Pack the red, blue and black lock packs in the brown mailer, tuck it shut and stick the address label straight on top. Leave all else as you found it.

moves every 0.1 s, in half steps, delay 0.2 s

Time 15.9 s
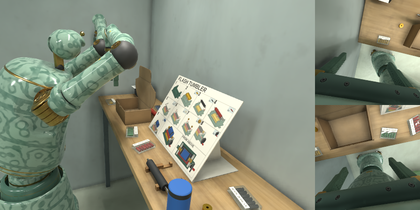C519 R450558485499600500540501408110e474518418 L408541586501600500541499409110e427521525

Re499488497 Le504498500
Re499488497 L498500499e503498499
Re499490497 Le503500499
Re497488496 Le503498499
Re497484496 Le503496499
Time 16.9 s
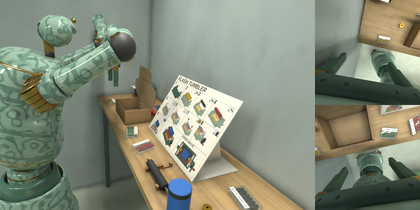C519 R450558485499600500540500408110e473511416 L408541586501600500541500409110e429520525

Re497482496 Le496498498
Re495480497 Le496498498
Re495480497 Le496498498
Re496484498 L499500497e495498497
Re495482497 L499500497498500499500e493496496
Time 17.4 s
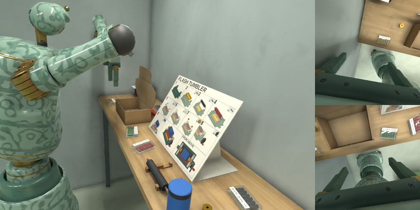C519 R450558485499600500540500408110e472506415 L408541586501600500541500409110e428519524

Re495478497 Le492496498
Re494478499 Le492500498
R497498501e494478499 Le491500495
Re494478499 L498500499e491498495
Re495482497 Le491498495
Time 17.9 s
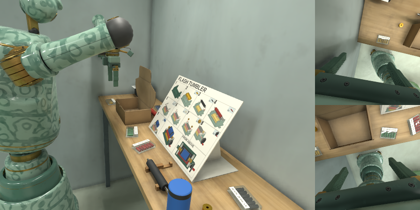C519 R450558485499600500540500408110e470499415 L408541586501600499541499409110e426518523

Re495484497 Le490500497
Re494482499 Le488498496
Re494480499 L498500499e487498495
Re494480499 Le487500495
R498498499e494480499 Le486500497
